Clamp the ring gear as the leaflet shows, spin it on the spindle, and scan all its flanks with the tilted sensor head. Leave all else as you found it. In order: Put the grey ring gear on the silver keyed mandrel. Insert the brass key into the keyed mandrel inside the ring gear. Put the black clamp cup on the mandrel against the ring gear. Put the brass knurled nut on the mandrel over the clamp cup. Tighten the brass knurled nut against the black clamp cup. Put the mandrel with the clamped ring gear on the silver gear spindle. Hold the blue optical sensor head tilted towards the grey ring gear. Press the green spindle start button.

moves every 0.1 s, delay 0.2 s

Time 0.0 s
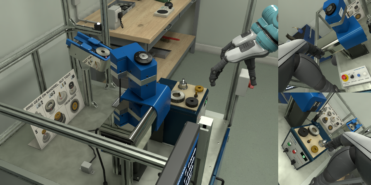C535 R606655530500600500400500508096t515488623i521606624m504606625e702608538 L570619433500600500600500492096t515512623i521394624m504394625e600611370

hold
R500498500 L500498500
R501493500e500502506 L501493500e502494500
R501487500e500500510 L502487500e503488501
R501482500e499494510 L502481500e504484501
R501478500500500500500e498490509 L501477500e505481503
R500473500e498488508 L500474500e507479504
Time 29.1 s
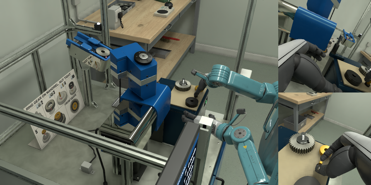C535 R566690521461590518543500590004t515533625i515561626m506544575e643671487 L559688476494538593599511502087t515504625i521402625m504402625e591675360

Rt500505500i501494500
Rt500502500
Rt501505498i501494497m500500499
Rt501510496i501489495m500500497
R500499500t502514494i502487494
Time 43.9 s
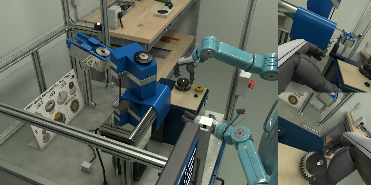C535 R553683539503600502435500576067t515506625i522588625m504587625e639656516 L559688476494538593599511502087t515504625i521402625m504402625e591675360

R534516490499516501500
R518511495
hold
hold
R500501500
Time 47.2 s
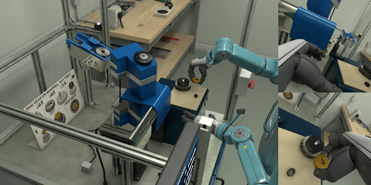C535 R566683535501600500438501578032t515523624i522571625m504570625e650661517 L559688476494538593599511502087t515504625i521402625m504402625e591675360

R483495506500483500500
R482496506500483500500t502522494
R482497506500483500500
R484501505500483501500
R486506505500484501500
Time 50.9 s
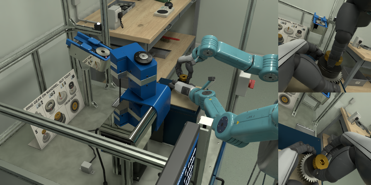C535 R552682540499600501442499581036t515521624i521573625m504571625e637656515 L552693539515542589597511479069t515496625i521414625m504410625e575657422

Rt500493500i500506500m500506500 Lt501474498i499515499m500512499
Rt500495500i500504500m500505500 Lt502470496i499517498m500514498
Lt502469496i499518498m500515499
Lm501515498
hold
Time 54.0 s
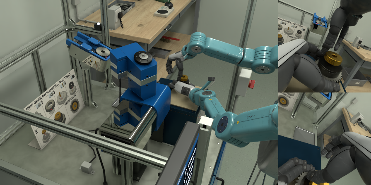C535 R542683548500600499442501581049t526515624i521579625m504579625e629648517 L553693539515542589597511479065t516494625i522418626m504410625e576657422

R517502507t492500500
R518503500t490495500
R517503494t488490501
R513503487t489486501
R507503482t493482501
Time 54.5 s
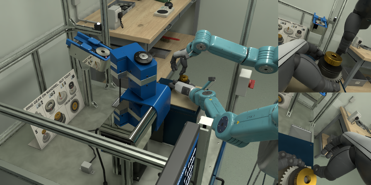C535 R549682551500600500442500581035t519529623i521579625m504579625e633650520 L553693539515542589597511479065t516494625i522418626m504410625e576657422

R499503481t498482501
R492502482t503485501e494501496
R487501487t506491501
R484500493t510498501
R484500500t511504501
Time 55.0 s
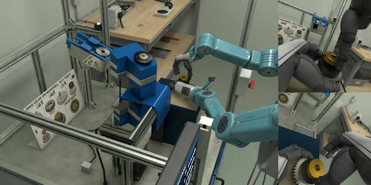C535 R550683544501600499441501581058t505506623i521579625m504579625e636653518 L553693539515542589597511479065t516493625i522418626m504410625e575658422

R485500506t511509501
R489500513t507513501
R494500517t503515500 Lt500469495
R502500518t498516500
R508501516t496513500
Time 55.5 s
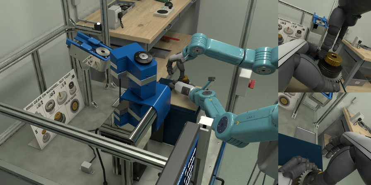C535 R543683546500600499442501581060t522505624i521579625m504579625e629649517 L553693539515542589597511478065t516494625i522418626m504410625e575658422

R514502513
R517502508t492501500e514509503
R518502500t490496500
R517503493t488491500
R513503487t490487501
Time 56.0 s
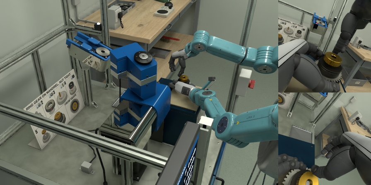C535 R547683552500600499442500581037t522527623i521579625m504579625e632649519 L553693539515542589597511479065t516494624i522418626m504410625e575658422

R508503482t494483501
R504504476t499483501
R503505472t503486501
R501503481t506492501
R501501493t506500501
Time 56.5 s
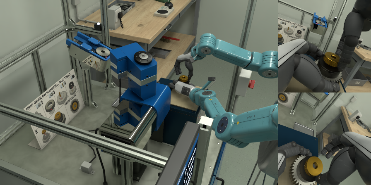C535 R552684542500600499441501581053t508511623i521579625m504579625e637655517 L553693539515542589597511479065t516494624i522418626m504410625e575658422

Rt505505501
hold
R497500500t502504500
R482499503
R469498506
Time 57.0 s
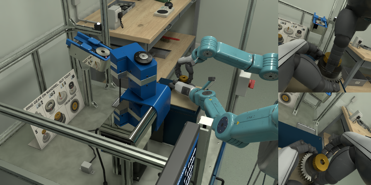C535 R552684540500600499442501581051t514513625i521579625m504579625e637656516 L553693539515542589597511479065t516494624i522418626m504410625e575658422

R474498512
R489499519t500505500
R500500521t498506500
R505501520t496507500
R510501518t492506499
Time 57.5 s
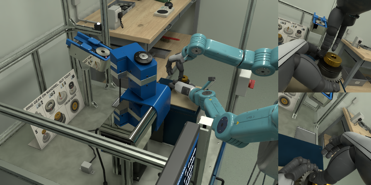C535 R542684545500600499441501581054t520511625i521579625m504579625e628650515 L553693539515542589597511478065t516494624i522418626m504410625e575658422

R515502514t490503499
R517502507t488497500
R518503500t490493500
R516503493t493490501
R513503488t497488501
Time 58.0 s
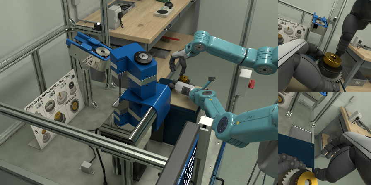C535 R547683552500600499442500581040t514524623i521579625m504579625e632650518 L553693539515542589597511479065t516494624i522418626m504410625e575658422

R507502485t501488501
R501502484t504490501
R494501484t507494500
R489500487t509497501
R486500492t510501501
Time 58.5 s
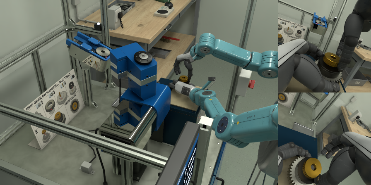C535 R551684546500600499441501581054t507510624i521579625m504579625e636654518 L553693539515542589597511479065t516494624i522418626m504410625e575658422

R484500498t510506501
R484500504t508510500
R487499510t505514500
R493500514t501515500
R497500517t498514500
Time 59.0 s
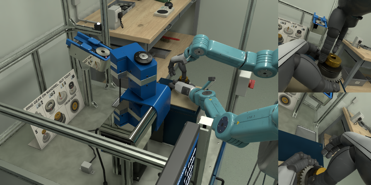C535 R544684544501600499441501581060t520504624i521579625m504579625e630652515 L553693539515542589597511478065t516494624i522418626m504410625e575658422

R493500516t496511499
R489501509t494506499
R495500484t495500500
R508500465t496495501e511515494
R527501475t497493501
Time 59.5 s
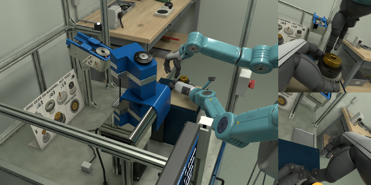C535 R540684549501600499442501581043t518521624i521579625m504579625e625647516 L553693539515542589597511479065t516494624i522418626m504410625e575658422

R536501496
R518501508t500497500
R493501511
R482500510t498502500
R484500511t499508500
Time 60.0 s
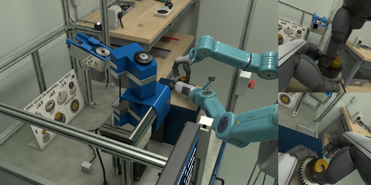C535 R548684542500600499441501581057t516507625i521579625m504579625e633653516 L553693539515542589597511479065t516494624i522418626m504410625e575658422

R491499516t499513500
R494499519t498518500
R491499519t495520499 Lt501470496i498518497m501515499
R487500514t492522499
R496500489t491514498
